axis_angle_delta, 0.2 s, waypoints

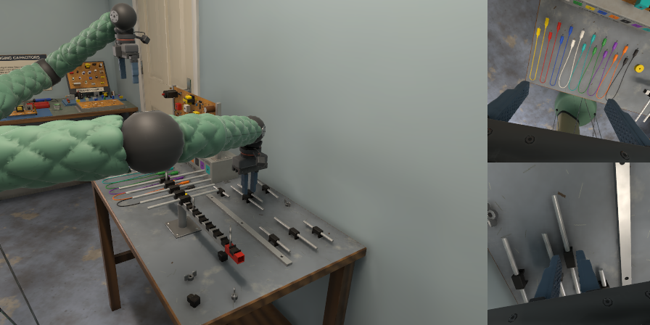R 889 199 53, 0 0 -100, -91 -40 0, 23. L 491 535 368, 0 0 -100, 47 -88 0, 110. Camera 674 -834 577, 17 91 -38, 98 -17 3

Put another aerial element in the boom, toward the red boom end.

right position: 0.1 0.0 -0.9; rotation: -0.11 0.11 -0.99 0.5
left position: 0.0 0.1 0.0; rotation: -0.77 0.21 -0.60 0.1
